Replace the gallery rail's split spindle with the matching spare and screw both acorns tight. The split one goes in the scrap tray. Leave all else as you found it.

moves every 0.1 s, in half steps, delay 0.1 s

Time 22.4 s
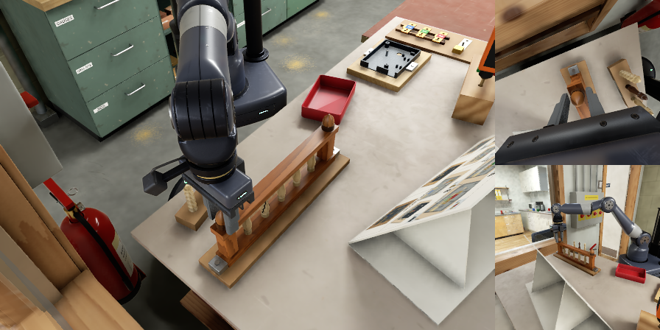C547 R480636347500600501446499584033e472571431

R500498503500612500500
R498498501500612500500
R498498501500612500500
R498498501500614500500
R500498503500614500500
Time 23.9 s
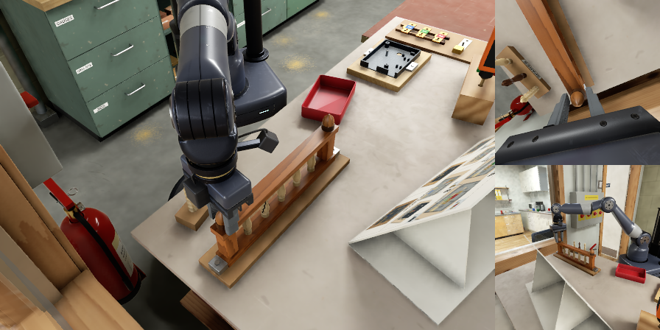C547 R480636347500600501556501417033e472571431

R500498503499606498467
R500500503499566498500
R500498503500524500500
hold
R498498501500492500500
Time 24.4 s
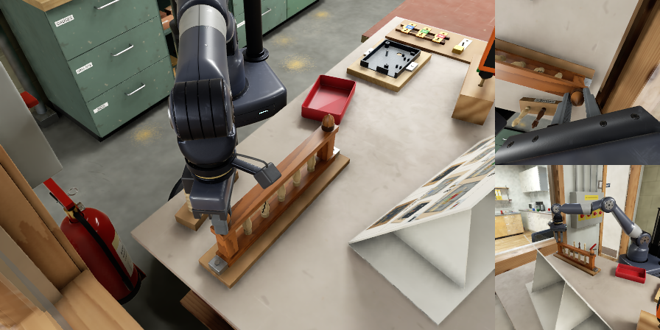C547 R480636347500600501487501401025e472571431

R498498501500450500500
R498498501500408500500
R498498501500392500500
R498498501500390500500
R498498501500386500500
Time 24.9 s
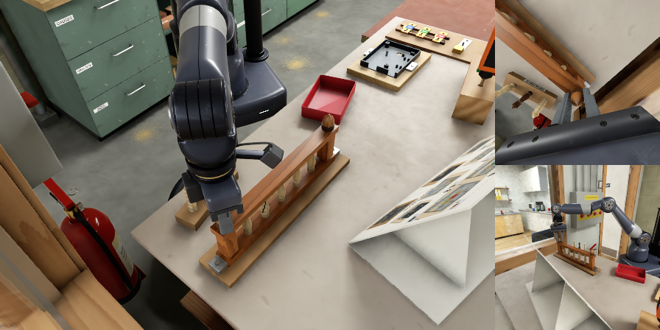C547 R480636347500600501552501415025e472571431

R498498501500386500500
R498498501500386500500
R498498501500386500500
R498498501500388500500
R498498501500386500500
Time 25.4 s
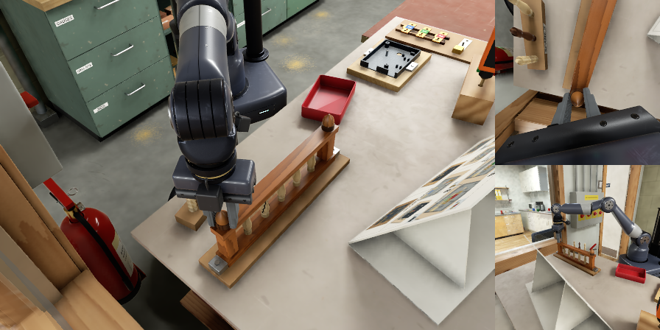C547 R480636347500600501600500505025e472571431

R498498501500388500500
R500498503500388500500
R500498503500386500500
R500498503500388500500
R500498503500386500500
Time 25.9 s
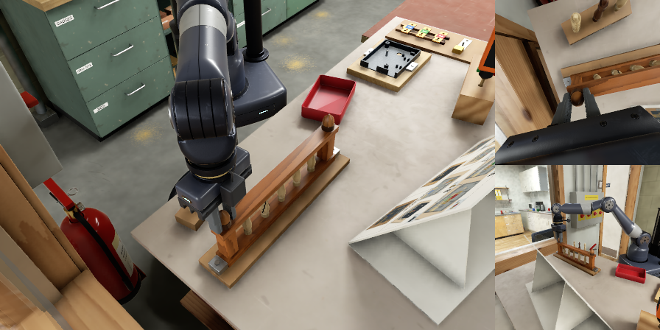C547 R480636347500600501553499585025e472571431

R500498503500386500500
R500498503500388500500
R500498503500386500500
R500498503500386500500
R500498503500388500500
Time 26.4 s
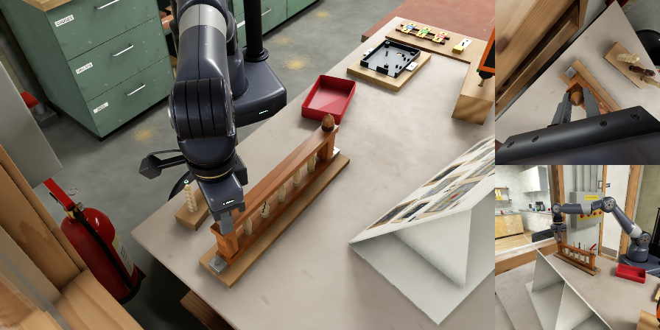C547 R480636347500600501450500587025e472571431

R500496503500388500500
R500492503500396500500
R500494503500434500500
R498496501500476500500
hold
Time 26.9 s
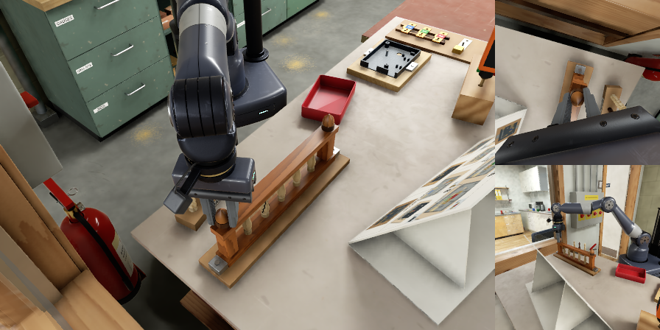C547 R480635347500600501401500512025e472571431

hold
R503486503500506500500
R510474502500516500500
R530472501500538500500
R552478500500560500500
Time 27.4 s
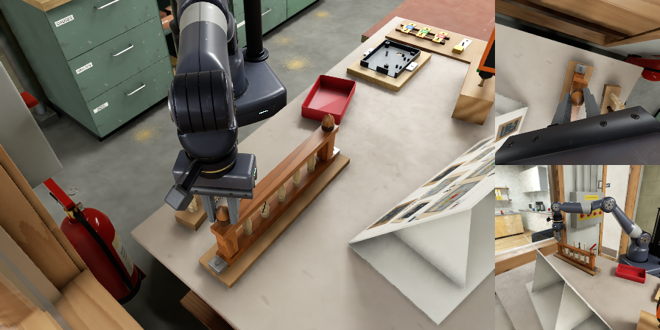C547 R482631347500600501402500521025e473572431

R564494501500572500500
R565510500500578500500
R560534499500582500500
R555552500500586500500
R545562501499584498500
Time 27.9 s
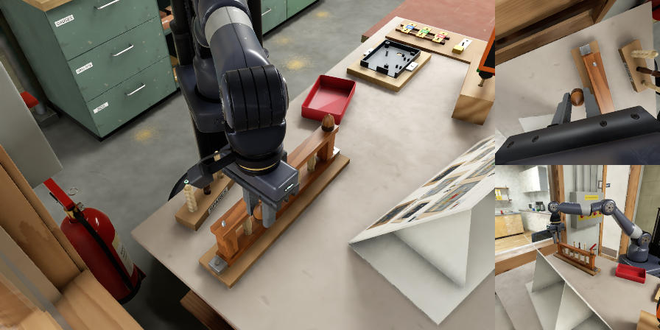C547 R499635347500600501440499580025e481576429

R540566501499588498500
R536568499500588500500
R534570500500586500500
R530566501500580500500
R524558501500572500500
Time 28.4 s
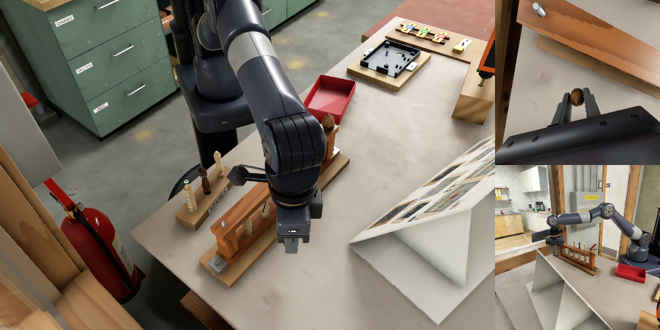C547 R510654346500600501518499598025e487581426

R516546500500548500500
R506532500500524500500
R501518502
R498510501497502500520
hold
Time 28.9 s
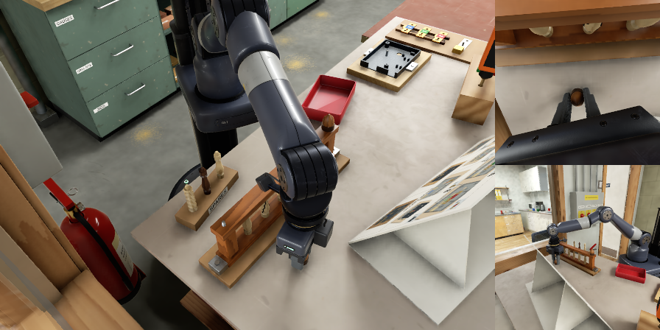C547 R513664346500600501547499588025e488584424

R498498501500500500500
hold
hold
hold
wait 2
R500476503
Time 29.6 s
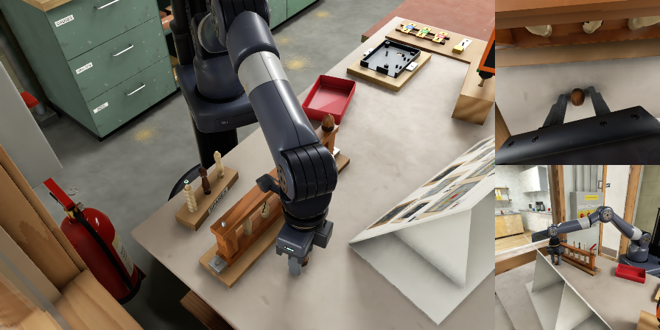C547 R513664346500600501547499588045e488584425

R498452504500504500500
R500436506500530500500
R501432507500560500500
R503428513500578500500
R505426522500586500500
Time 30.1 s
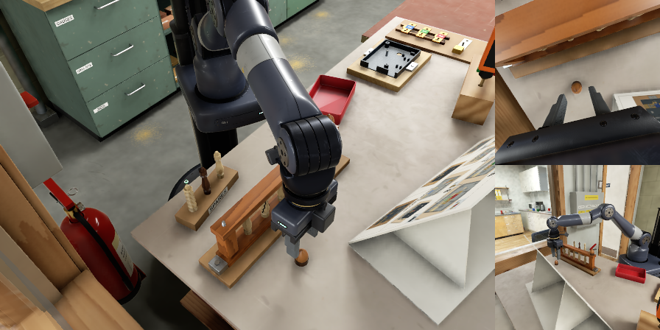C547 R513650347500600501572500570045e488581427

R507428533500588500500
R510434543500588500500
R514442554500588500500
R516454560500586500500
R519460565500588500500
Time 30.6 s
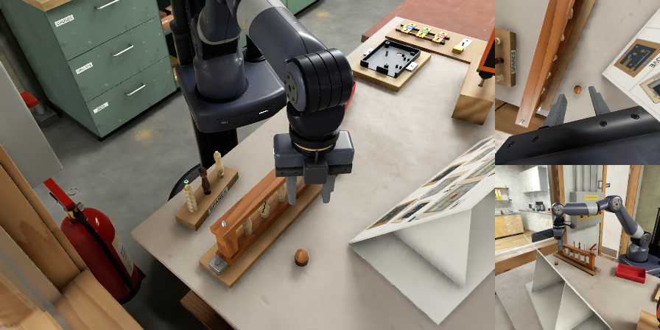C547 R516633358500600501600500494045e488569436

R520466570500588500500
R521472571500588500500
R519476573500588500500
R520480577500588500500
R522484576499588498500
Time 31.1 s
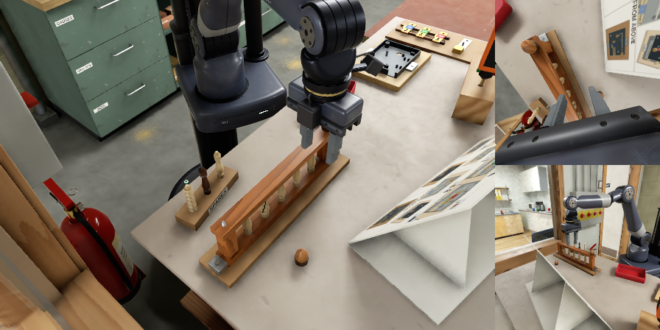C547 R522625377499600501563501422045e487556452

R522490576499588498500
R520494577502588499500
R519498575502586499500
R520502570500584500500
R515506555500566500500
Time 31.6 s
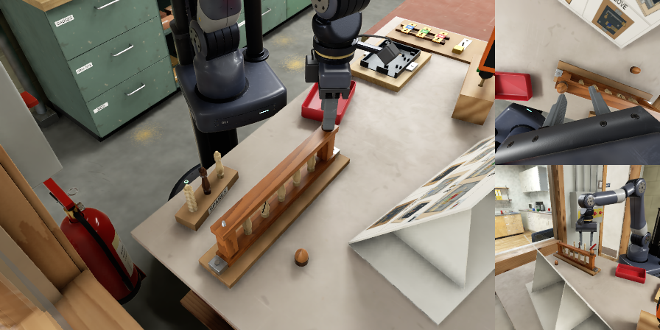C547 R529623400500600500478500402045e484547470

R510508536502546499500
R504506517502524499500
R501502507500510500500
hold
R498500501
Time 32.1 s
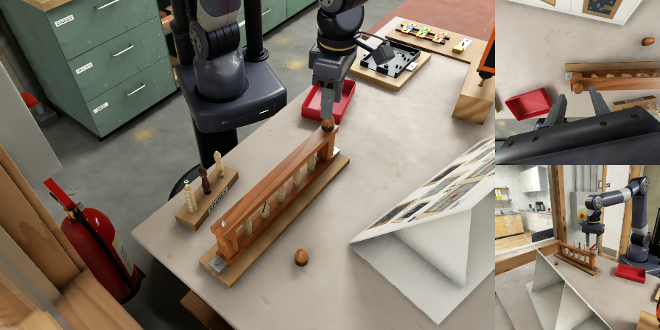C547 R530625405500600501456500410045e484546473

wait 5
R497498500
hold
hold
hold
R497518500500500500495
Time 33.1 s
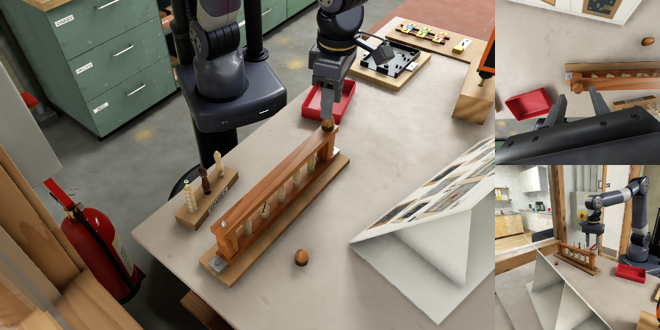C547 R530625405500600501456501410045e484546473

R496536498501500502489
R496544498
R497542500
R498530501
R498516501
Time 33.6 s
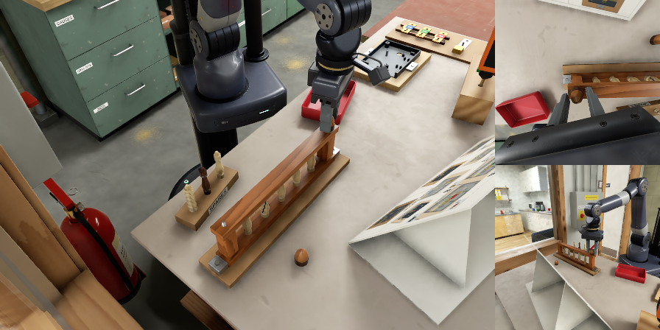C547 R530635404499600501456501410034e485547470

hold
hold
R498500501499500498467
hold
hold
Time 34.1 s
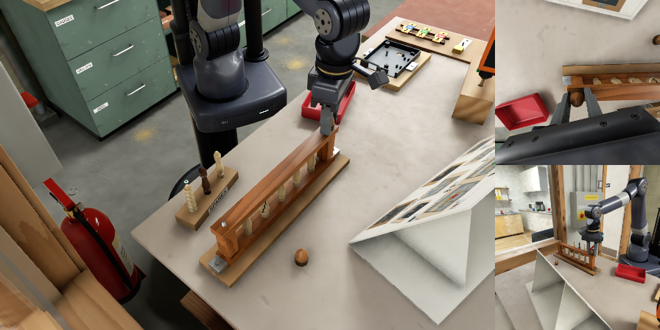C547 R530636405500600501456501410025e486547470

hold
hold
hold
R496498498500454500500
R496498498502406499500
R496498498502388499500
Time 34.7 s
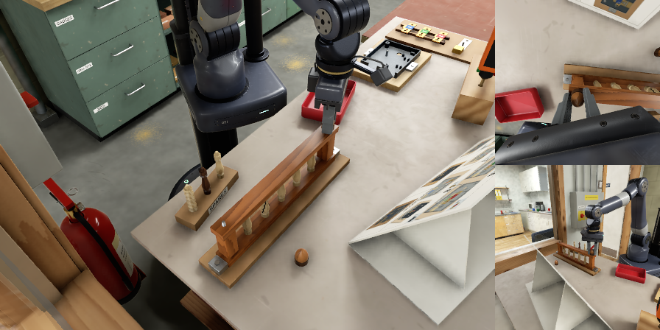C547 R530636405500600501489501401024e486547470

R496498498500386500500
R497498497500388500500
R497498497500386500500
R496498495500386500500
R496498495500384500500
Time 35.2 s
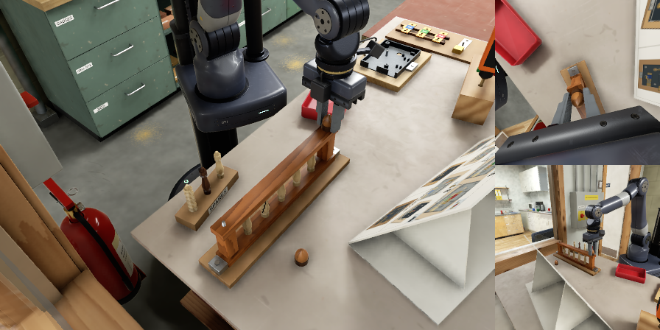C547 R530636405500600501581501442024e485547470

R498498494500386500500
R498498494500388500500
R498498494500386500500
R499498496500386500500
R500498494500386500500
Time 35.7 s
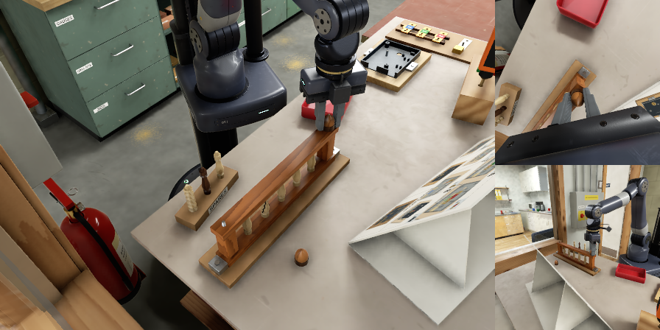C547 R530636405499600502590500544024e485547470

R500498494500386497500
R500498494500386497500
R500498494500386497500
R502498496500388497500
R502498496500386497500
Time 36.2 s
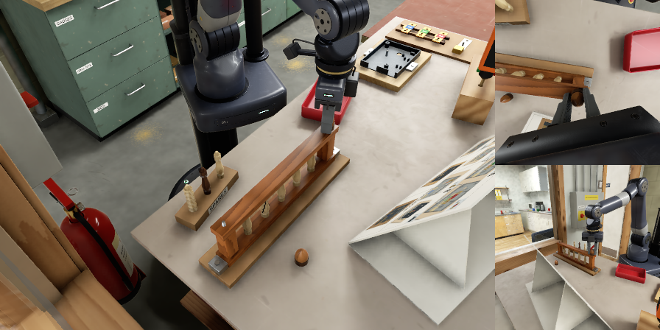C547 R529636405499600501506499600024e486547470

R502498496500386497500
R502498499502388499500
R502498499502386499500
R502498499502386499500
R502498499502388499500
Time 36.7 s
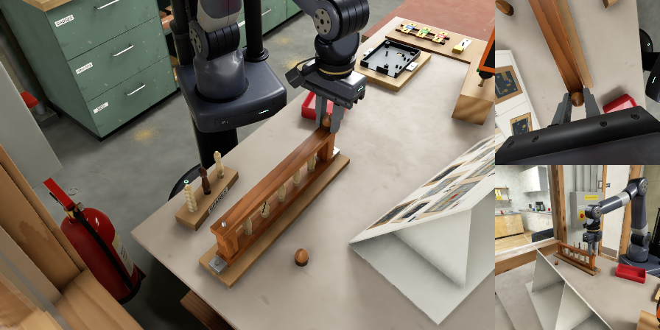C547 R530636404499600501421499561024e485547470

R500498500502386499500
R500498500502386499500
R500498500502396499500
R500498500502436499500
hold
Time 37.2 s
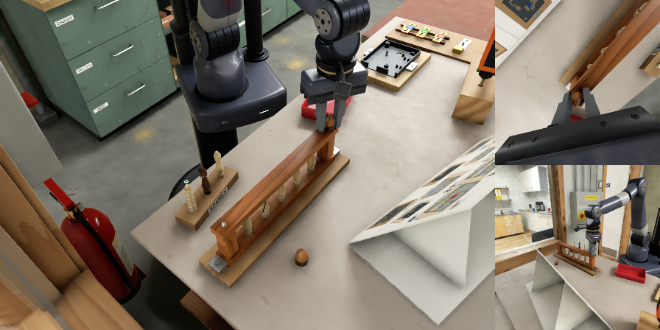C547 R530636404499600501407500464024e486547470

R497498500500496500500
hold
hold
R497498500500502500510
R497498500500502500509
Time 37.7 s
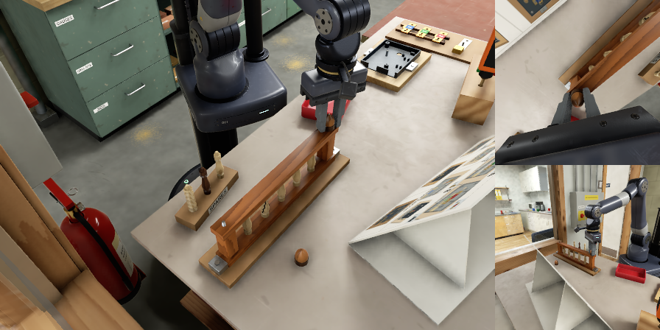C547 R530636404499600501407500463024e486547470

hold
hold
R498500501500508500500
R500500503500546500500
R500498503500588500500
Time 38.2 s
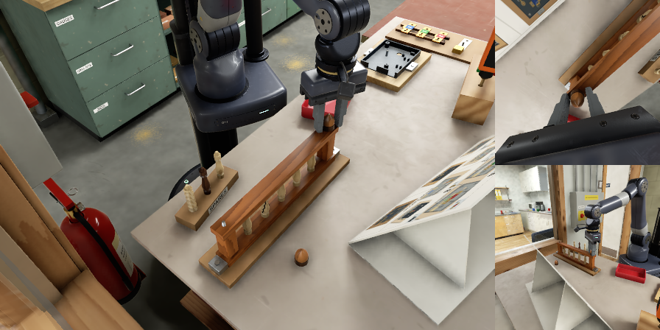C547 R530636404499600501402499478033e486547470

R500498503500608500500
R498498501499614498500
R498500501500614500500
R497498503500614500500
R498498501498612501500
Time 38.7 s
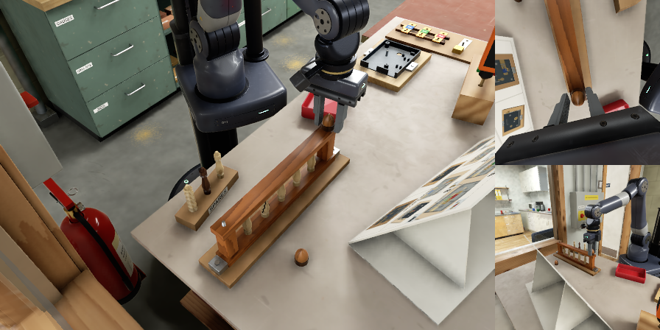C547 R530636405500600501432499574033e485547470

R497498500498612501500
R497500500500612500500
R498500501500612500500
R498500501500612500500
R498498501500614500500
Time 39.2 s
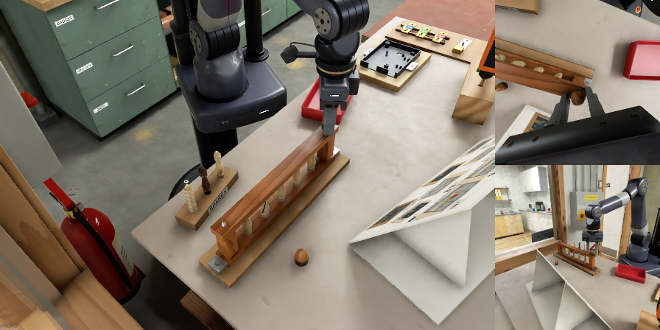C547 R530636405500600501532499595033e485547470

R498498501500614500500
R498498501500612500500
R498500501500612500500
R497500500500612500500
R497498500500614500500
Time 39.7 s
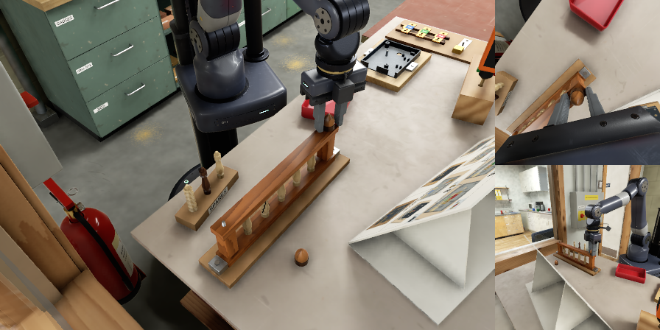C547 R530636405500600501598500518033e485547470

R498498501500614500500
R498498501500612500500
R498500501500612500500
R498500501498614501500
R498500501498606501467
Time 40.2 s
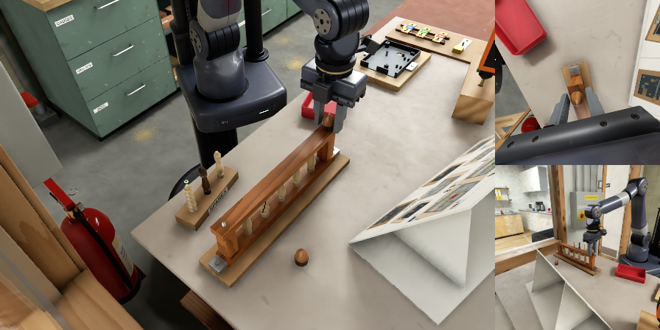C547 R530636405500600501570501429033e485547470

R498498501500564500500
R497498500500522500500
hold
R499498498500492500500
R499498498500452500500
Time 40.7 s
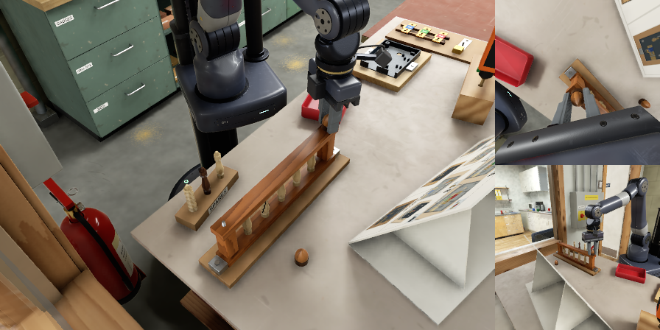C547 R530636405499600501539502408024e486547470

R499498498500410500500
R499498498502390499500
R499498498502386499500
R499498498500386500500
R499498498499384498500
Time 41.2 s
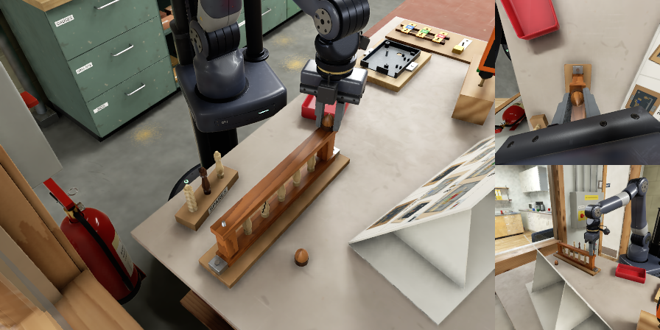C547 R530636405499600501595501469024e486547470

R499498498502386499500
R499498498502386499500
R499498498500384497500
R500498500500384497500
R500498500500386497500
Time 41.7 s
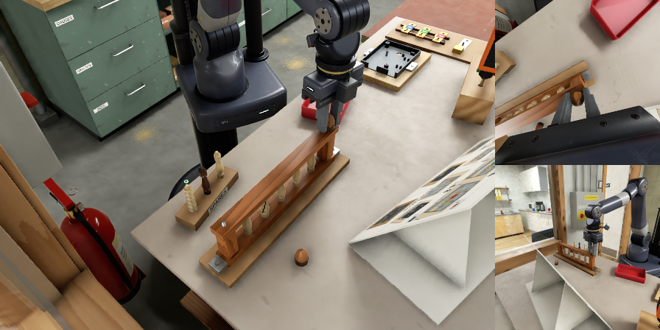C547 R530636405499600501572500569024e486547470

R500498500502386499500
R500498500502386499500
R500498500502388499500
R500498500502386499500
R500498500502386499500
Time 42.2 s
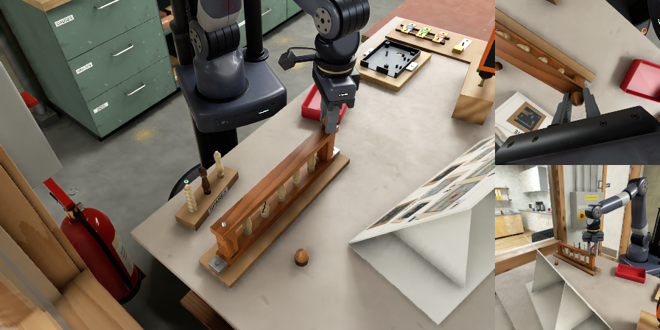C547 R530636405499600501464499593024e485547470

R500498500502386499500
R500498500502388499500
R500498500502388499500
R500498500502388499500
R500498500502388499500
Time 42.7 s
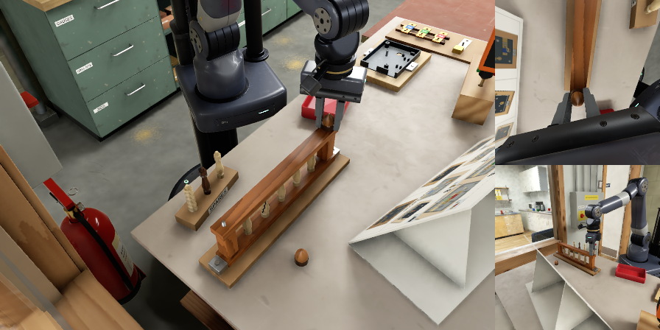C547 R530636405500600501403499523024e485547470

R500498500500396500500
R500498500500434500500
hold
R498498501500496500500
hold
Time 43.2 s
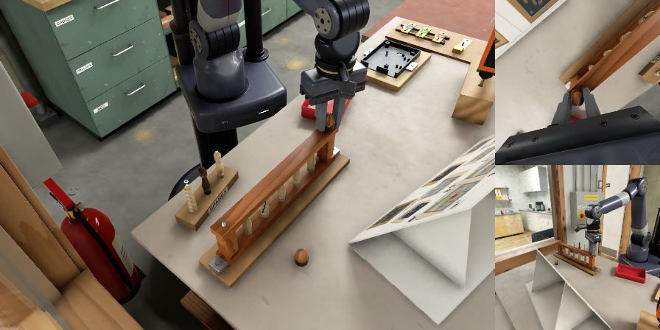C547 R530636405499600501407500463024e485547470

hold
R498498501500500500510
R500498500500500500509
hold
hold
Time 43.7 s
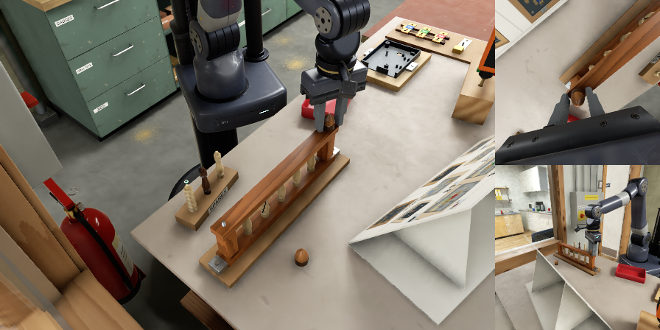C547 R530635405499600501407500463033e486547470

R497498503500508500500
R498498501500548500500
R497500500500590500500
R497500500500610500500
R498500501500612500500
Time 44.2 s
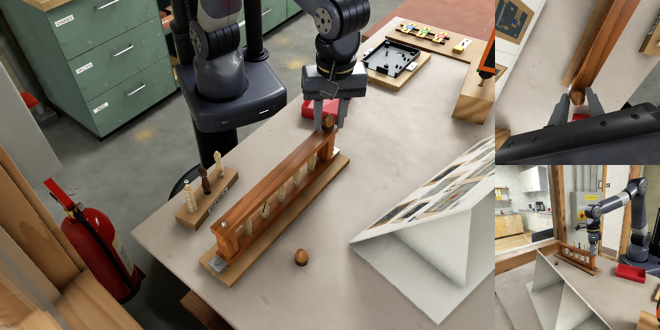C547 R530636404500600501402499518033e485547470

R498498501500612500500
R498498501498612501500
R498498501498614501500
R498500501500614500500
R497500500500614500500
